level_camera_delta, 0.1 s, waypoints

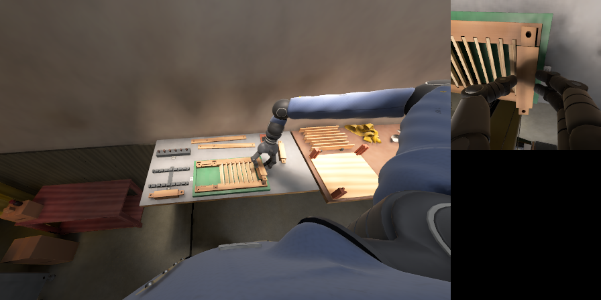R 212 754 497, -12 98 -19, 99 13 7, 31, tips 0 -28 175, 15 26 177, -15 26 177. Base. Head -15 50. Camera 837, 0 77 63, 100 0 0

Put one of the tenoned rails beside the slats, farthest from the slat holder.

R504502500499501501486t500523492i500481494m500481494 B500500500 E502501
